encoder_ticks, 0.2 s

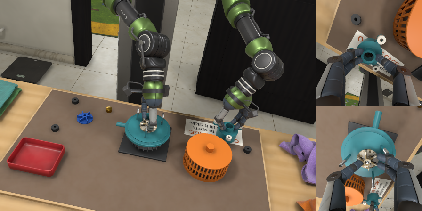R joints -28 4 74 -23 -43 -143, 487 -35 95, 3 0 -100, -100 -5 -3, 32, tips 0 -23 145, 12 25 146, -12 25 146. L joints 10 7 67 38 -75 85, 477 235 71, -1 5 -100, 26 -96 -5, 26, tips 0 22 145, 12 -21 146, -12 -21 146. Torso joints 823. Base. Camera 1149 -153 740, -74 16 -65, 10 99 12
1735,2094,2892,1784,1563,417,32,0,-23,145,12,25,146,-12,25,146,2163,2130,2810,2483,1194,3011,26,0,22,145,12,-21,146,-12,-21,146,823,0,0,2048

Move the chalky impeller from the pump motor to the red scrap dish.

1734,2083,2950,1801,1521,393,17,0,-20,144,12,22,146,-12,21,145,2163,2130,2810,2483,1194,3012,11,0,14,142,12,-14,144,-12,-15,144,823,0,0,2048
